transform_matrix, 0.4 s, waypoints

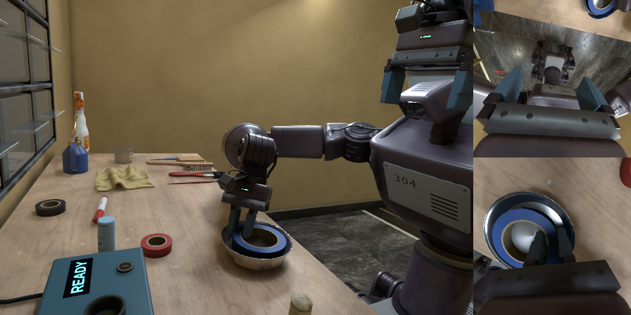R 671 -99 47, 23 24 -94, 71 -70 0, 22. L 478 87 351, -1 0 -100, 0 -100 0, 94. Camera 919 359 333, -42 -87 -24, -91 41 10
right matrix: 0.664 0.710 0.232 0.671 0.670 -0.704 0.235 -0.099 0.331 0.000 -0.944 0.047; gripper: 0.022
left matrix: 1.000 0.004 -0.005 0.478 0.004 -1.000 -0.003 0.087 -0.005 0.003 -1.000 0.351; gripper: 0.094

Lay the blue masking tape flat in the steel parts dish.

right matrix: 0.661 0.714 0.231 0.671 0.674 -0.700 0.236 -0.099 0.330 0.000 -0.944 0.043; gripper: 0.037
left matrix: 1.000 0.001 0.000 0.478 0.001 -1.000 -0.001 0.086 0.000 0.001 -1.000 0.351
